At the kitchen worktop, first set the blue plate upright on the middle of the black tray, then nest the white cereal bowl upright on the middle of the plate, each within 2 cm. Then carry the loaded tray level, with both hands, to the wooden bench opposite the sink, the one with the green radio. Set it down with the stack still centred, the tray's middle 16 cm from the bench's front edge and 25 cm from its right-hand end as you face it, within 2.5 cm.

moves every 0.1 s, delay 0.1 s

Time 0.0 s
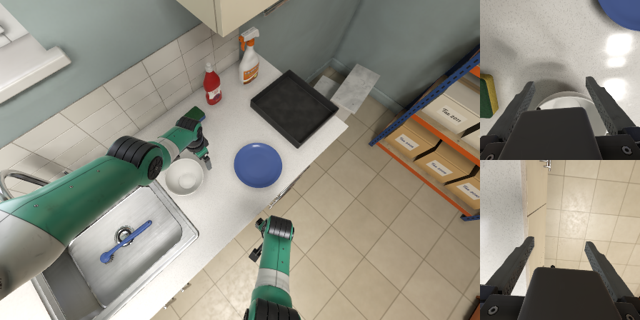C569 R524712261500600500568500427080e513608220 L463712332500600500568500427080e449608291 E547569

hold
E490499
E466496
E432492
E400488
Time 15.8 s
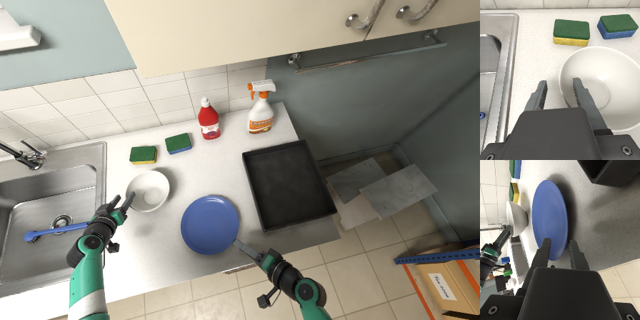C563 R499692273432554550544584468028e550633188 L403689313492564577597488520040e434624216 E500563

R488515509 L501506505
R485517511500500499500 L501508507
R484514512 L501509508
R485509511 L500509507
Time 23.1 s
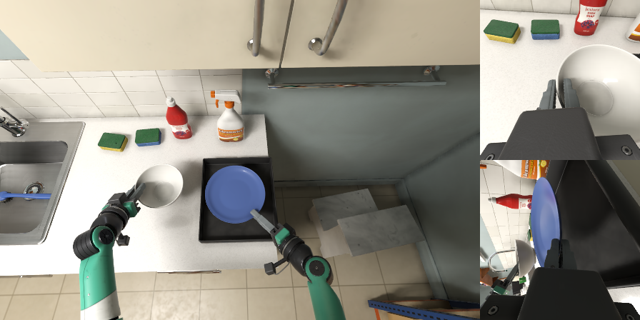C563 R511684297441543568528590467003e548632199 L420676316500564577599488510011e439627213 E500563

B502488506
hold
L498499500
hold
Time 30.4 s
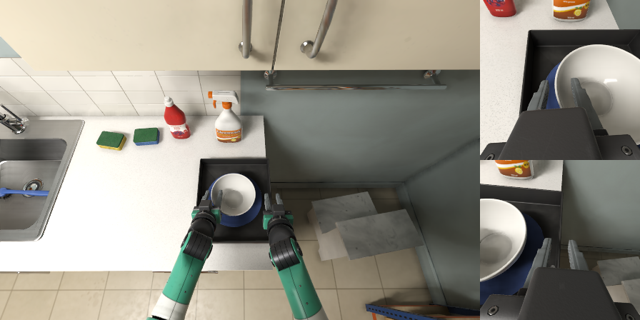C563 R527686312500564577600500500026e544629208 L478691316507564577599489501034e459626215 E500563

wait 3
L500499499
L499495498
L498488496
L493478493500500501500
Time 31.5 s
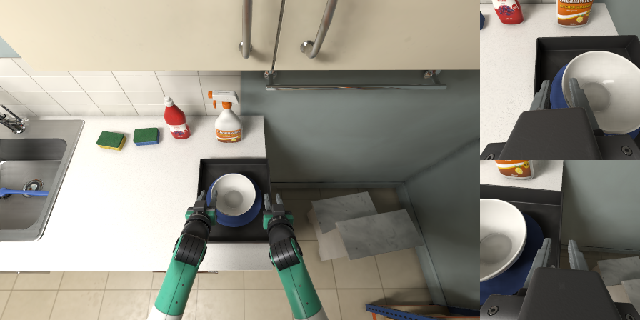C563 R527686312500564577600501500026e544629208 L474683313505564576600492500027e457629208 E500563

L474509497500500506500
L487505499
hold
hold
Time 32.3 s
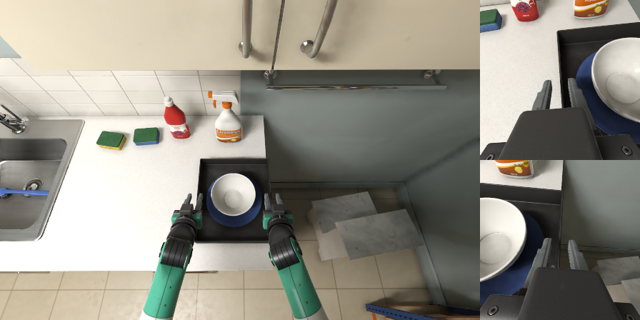C563 R527687312500565576600500500026e544629209 L463687312500565576600500500025e454630207 E500563

R500521507495499500500 L499521507495500500500
R500520507495500500500 L499521507495500500500
R499517506495500500500 L500517506495500500500
R499510504 L500511503
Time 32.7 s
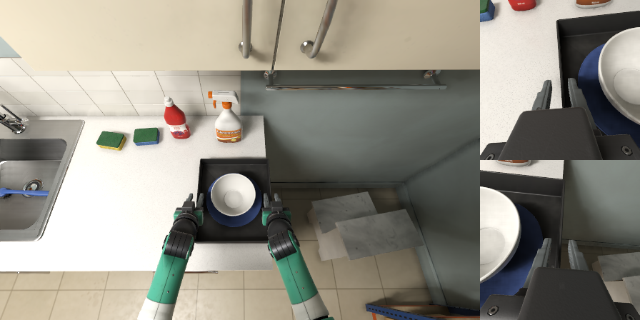C563 R527694314500569573600500500026e542626215 L463693314499569573600500500025e455627213 E500563

hold
hold
R500500499500500500474 L500500500500500500475
R500500500
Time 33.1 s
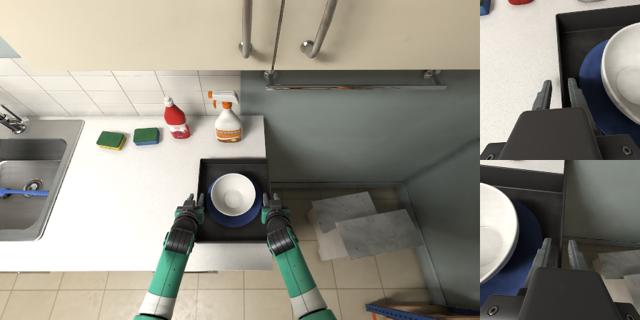C563 R527696315500571571600499500026e541624219 L463696315500571571600500500025e455626217 E500563

hold
hold
hold
hold
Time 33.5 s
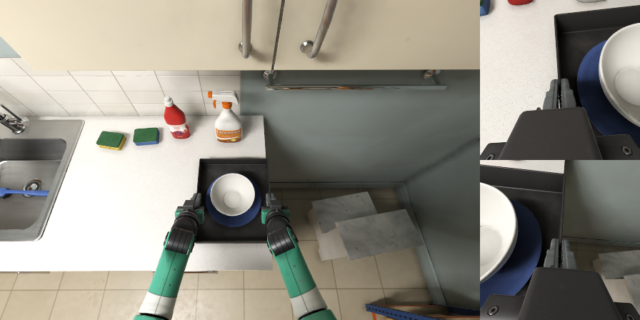C563 R527696315500571571600500501004e541624219 L463696315500571571600500500004e455626217 E500563

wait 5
R500497500 L499497500
R500493501 L499493500
R500486501 L499486501
R501479503 L500479503
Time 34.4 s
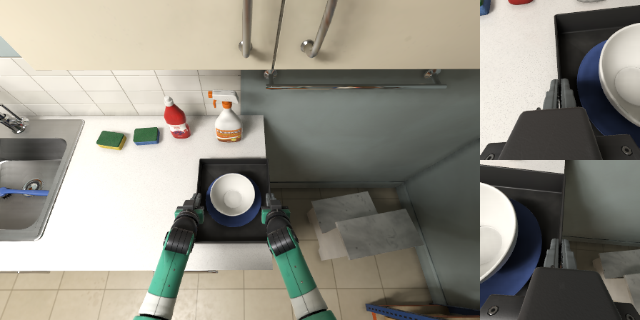C563 R527695315500571570600500501004e541625219 L463695315500571570600500500004e455626216 E500563

R501474504 L500474503
R501472504 L500471503
R500472504 L500471503
R501474503 L500474503
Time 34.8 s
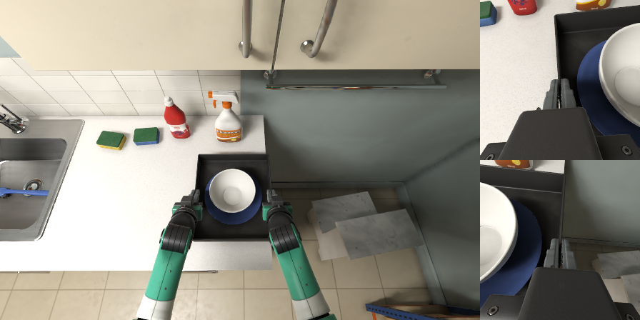C563 R527687316500571570600500501004e542626216 L463687315499571570600500501004e455627214 E500563

R501480503 L500480502
R500486502 L500486502
R500492502 L500492501
hold
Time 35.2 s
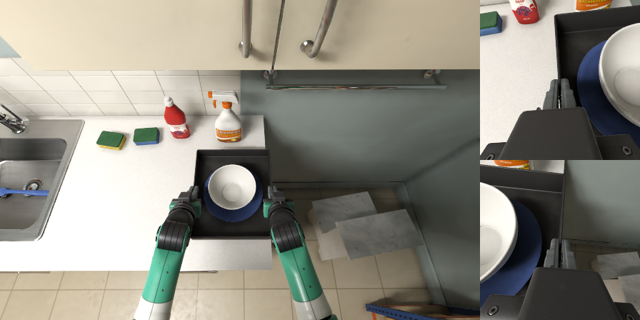C563 R527681316500571570600500501004e543627215 L463680316499571571600500500004e455628213 E500563

hold
L500498501
hold
B500501499
B498503495
B493506488
B488511478
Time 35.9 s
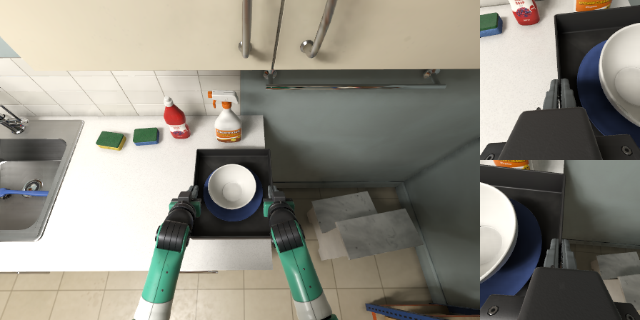C563 R527680316500571570600500501004e543627215 L463680316499571571600500501004e455628213 E500563

B483516468
R500498500 B479520459
B475524451
B472528444
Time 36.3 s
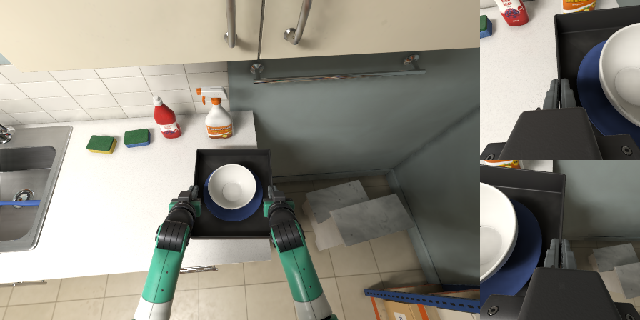C563 R527680316500571570600500501004e543627215 L463680316499571571600500501004e455628213 E500563

B469532437
B466535431
B463538426
B461541422
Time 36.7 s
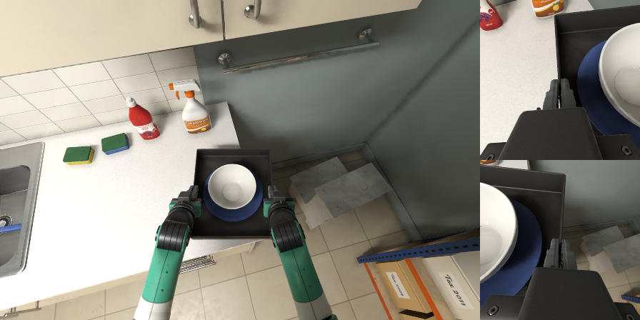C563 R527680316500571570600500501004e543627215 L463680316499571571600500501004e455628213 E500563

B460542418
B459543416
B459543416
B459544416
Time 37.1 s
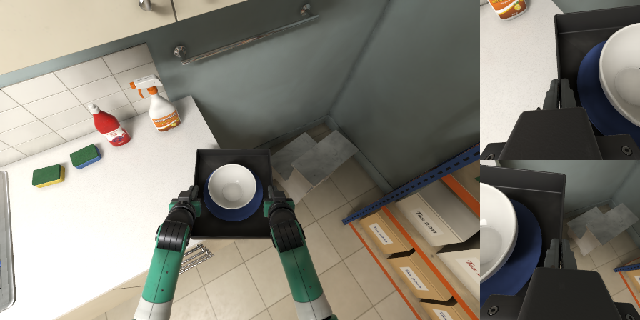C563 R527680316500571570600500501004e543627215 L463680316499571571600500501004e455628213 E500563

B460543417
B461542419
R500499501 B462540423
B464537427
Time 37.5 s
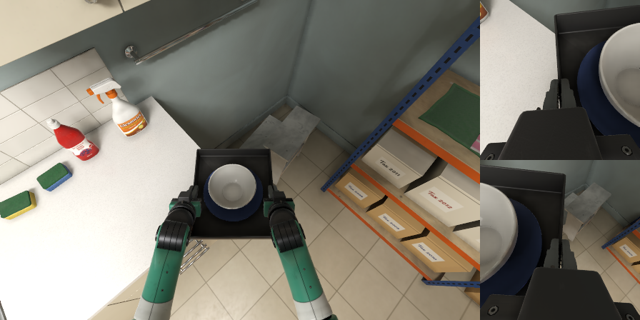C563 R527680316500571570600500501004e543627215 L463680316499571571600500501004e455628213 E500563

B466534432
B469531438
B473527445
B477523453
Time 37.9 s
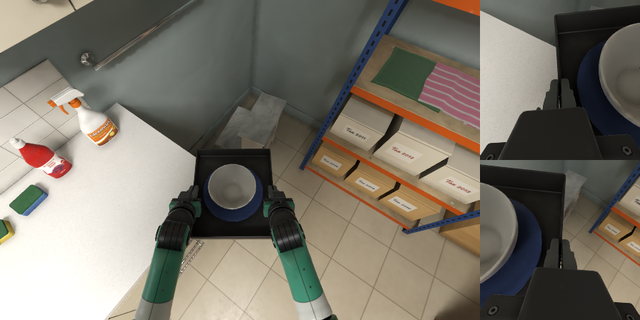C563 R527680316500571570600500501004e543627215 L463680316499571571600500501004e455628213 E500563

B481519462
B485515471
B489510480
B494505489
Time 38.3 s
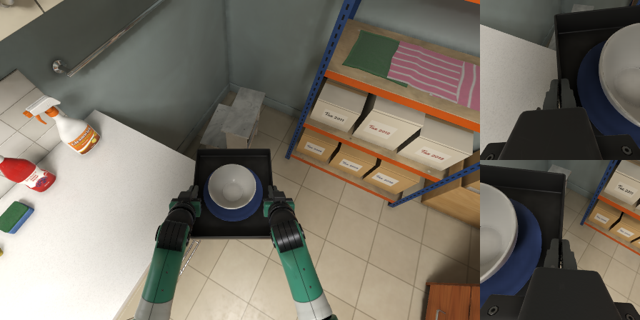C563 R527680316500571570600500501004e543627215 L463680316499571571600500501004e455628213 E500563

B497501494
L500498501 B494498492
B487495484
B480493474
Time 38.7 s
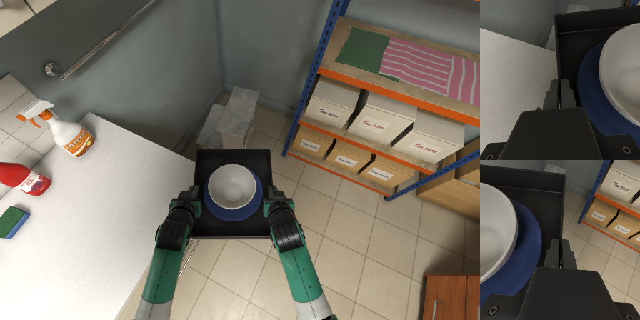C563 R527680316500571570600500501004e543627214 L463680316499571571600500501004e455628212 E500563

B473491464
B466489455
B460487448
B455485441
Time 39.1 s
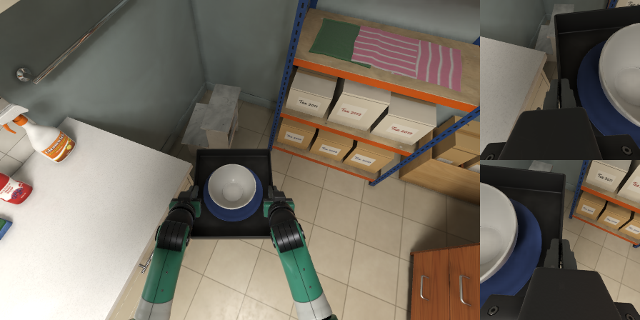C563 R527680316500571570600500501004e543627215 L463680316499571571600500500004e455628213 E500563

B450484434
B445483429
B442483424
B439482420
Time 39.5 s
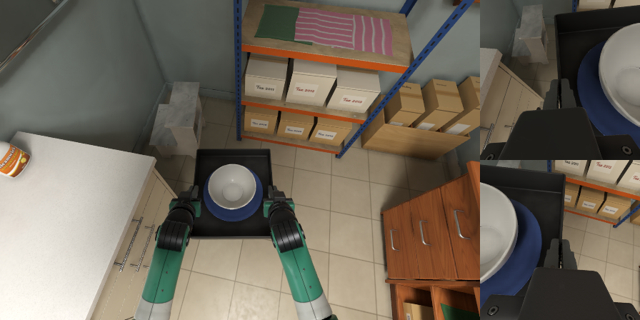C563 R527680316500571570600500501004e543627215 L463680316499571571600500501004e455628213 E500563

B437482417
B436481416
B435481416
B435481416
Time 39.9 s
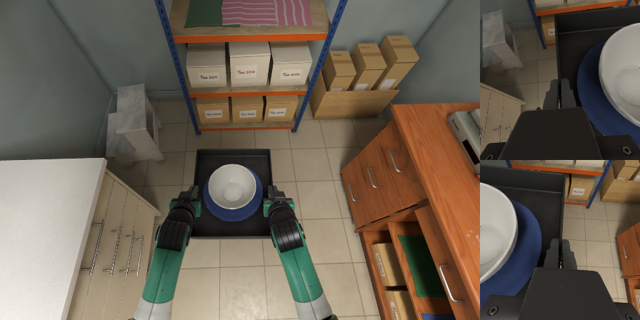C563 R527680316500571570600500501004e543627215 L463680316499571571600500501004e455628213 E500563

B436482417
B439482419
R499499501501501499500 B442483423
B445483428
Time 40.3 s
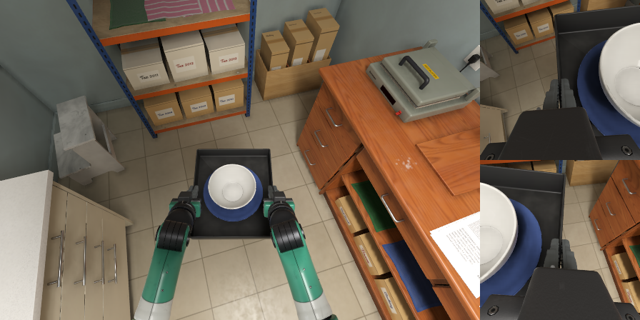C563 R527680316500571570600500501004e543627215 L463680316499571571600500501004e455628213 E500563

B449484433
R500498501 B454485439
B459487446
B465489454
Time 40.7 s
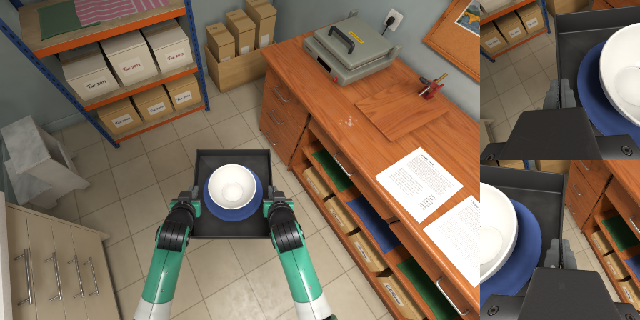C563 R527680316500571571600500501004e543627215 L463680316499571571600500501004e455628213 E500563

B471491462
B478492471
B485494480
B492497489
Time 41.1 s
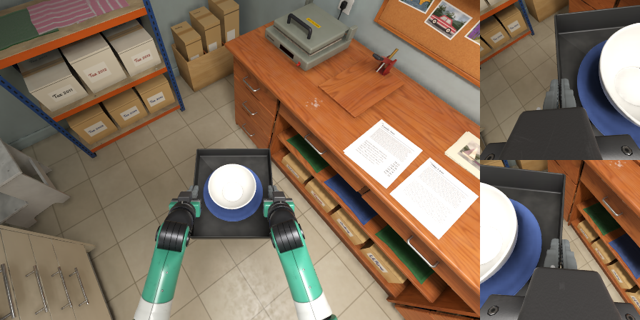C563 R527680316500571571600500501004e543627215 L463680316499571571600500501004e455628213 E500563

B498498495
B500494492
B499487484
B497479473
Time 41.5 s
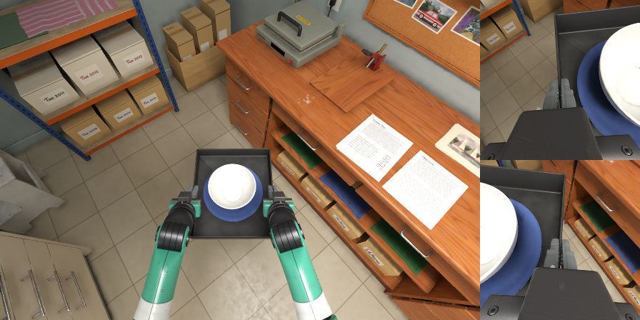C563 R527680316500571571600500501004e543627215 L463680316499571571600500501004e455628213 E500563

B496472464
B495466455
B494460448
B492454441
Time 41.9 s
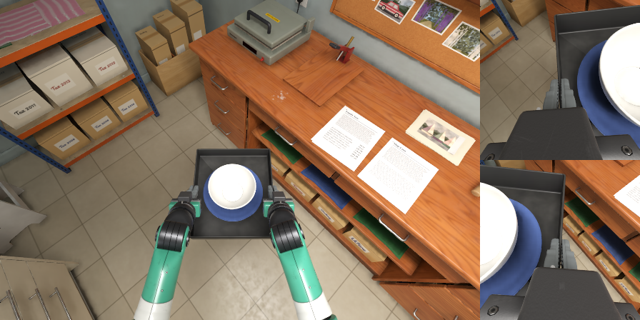C563 R527680316500571571600500500004e543627215 L463680316499571571600500500004e455628213 E500563

B491449434
B491446428
B490443424
B489440421
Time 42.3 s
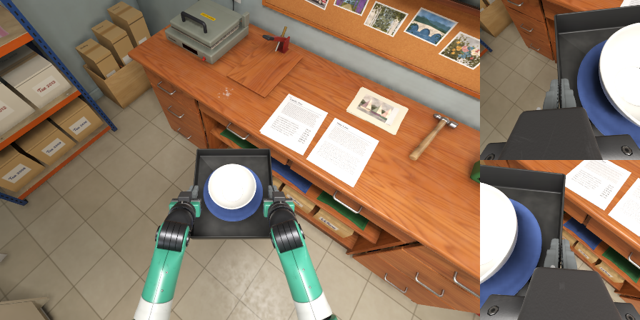C563 R527680316500571571600500500004e543627215 L463680316499571571600500500004e455628213 E500563

B488437418
B488436416
B488436415
B489437416
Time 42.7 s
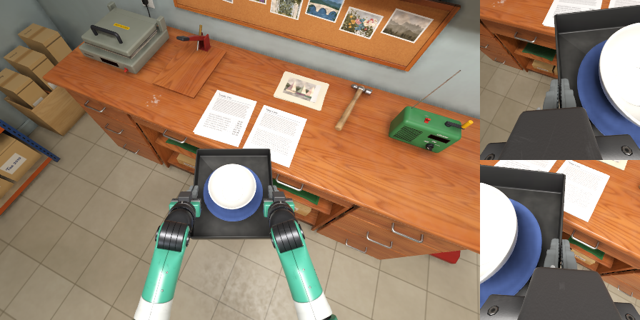C563 R527680316500571571600500500004e543627215 L463680316499571571600500500004e455628213 E500563

B489438418
B489439420
B490442424
B491446428
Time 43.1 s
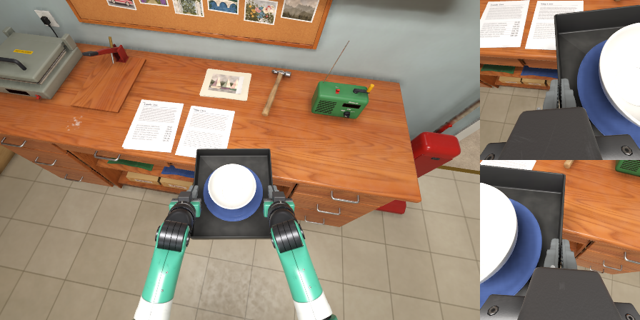C563 R527680316500571571600500501004e543627215 L463680316499571571600500501004e455628213 E500563

B491450434
B492454440
B494460448
B495466456
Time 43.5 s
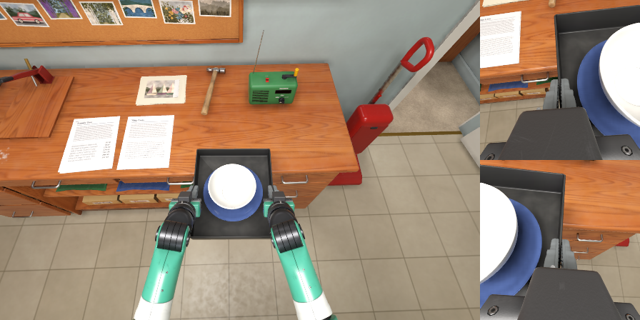C563 R527680316500571571600500501004e543627215 L463680316499571571600500501004e455628213 E500563

B496473464
B497479472
B499486481
B500493491
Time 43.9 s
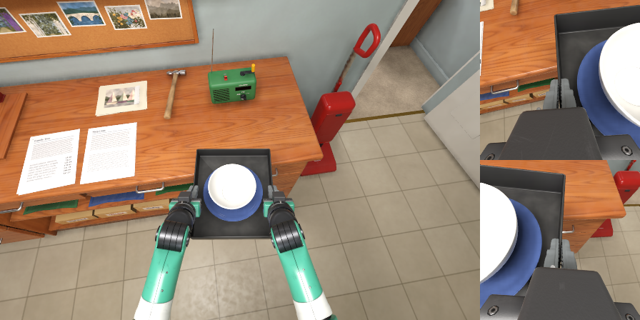C563 R527680316500571571600500501004e543627215 L463680316499571571600500501004e455628213 E500563

hold
hold
hold
hold
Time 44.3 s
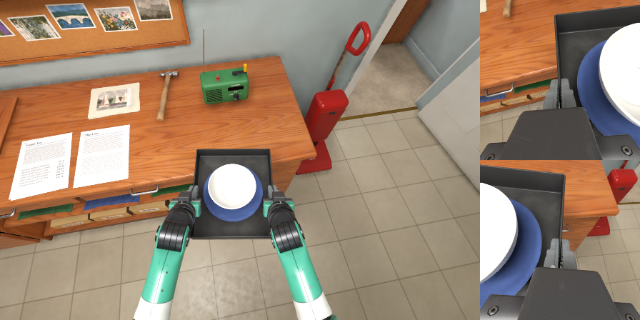C563 R527680316500571571600500501004e543627215 L463680316499571571600500501004e455628213 E500563

R500499500
B504501500
B514502500
B526503500
R500497504 B539504500
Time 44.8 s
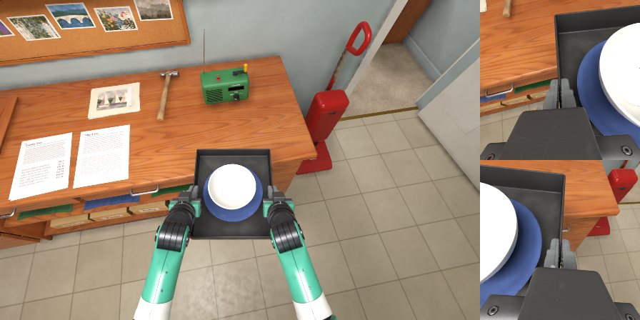C563 R527680316500571571600500500004e543627215 L463680315499571571600500500004e455628213 E500563

B549506500
B557508499
B563508499
B566508500
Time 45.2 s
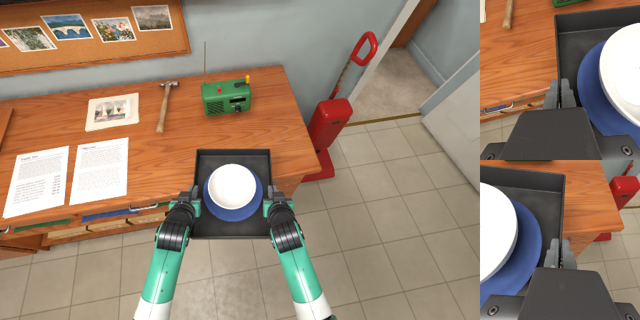C563 R527680316500571571600499500004e543627215 L463680316499571571600500500004e455628213 E500563

B566508500
B563508500
B557508500
B549507500
